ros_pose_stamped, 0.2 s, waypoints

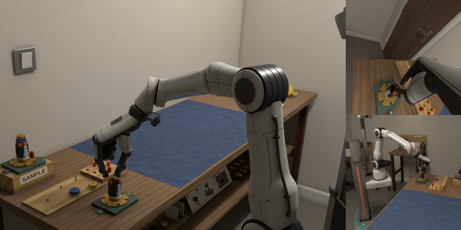R 461 -374 109, 3 0 -100, 100 9 3, 5, tips 21 47 177, 22 83 179, 9 62 96, -15 59 86, -31 57 78. Base. Camera 380 789 703, -9 -94 -33, -100 8 3
pose: {position: {x: 0.4608, y: -0.3738, z: 0.1092}, orientation: {x: 0.674, y: 0.739, z: 0.012, w: 0.013}}
gripper: {position: 0.0049}
thumb: {thumb_x: 0.0209, thumb_y: 0.0467, thumb_z: 0.1767}
index: {index_x: 0.0222, index_y: 0.0835, index_z: 0.1787}
middle: {middle_x: 0.0093, middle_y: 0.0623, middle_z: 0.0965}
ring: {ring_x: -0.0145, ring_y: 0.0588, ring_z: 0.0859}
little: {little_x: -0.0309, little_y: 0.0574, little_z: 0.0778}
base: {forward: 0.0000, left: 0.0000, turn_left: 0.000}

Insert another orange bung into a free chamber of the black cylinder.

pose: {position: {x: 0.4610, y: -0.3743, z: 0.1090}, orientation: {x: 0.674, y: 0.739, z: 0.012, w: 0.012}}
gripper: {position: 0.0063}
thumb: {thumb_x: 0.0211, thumb_y: 0.0465, thumb_z: 0.1767}
index: {index_x: 0.0217, index_y: 0.0859, index_z: 0.1788}
middle: {middle_x: 0.0093, middle_y: 0.0623, middle_z: 0.0992}
ring: {ring_x: -0.0145, ring_y: 0.0568, ring_z: 0.0907}
little: {little_x: -0.0300, little_y: 0.0554, little_z: 0.0820}
base: {forward: -0.0005, left: 0.0004, turn_left: 0.000}
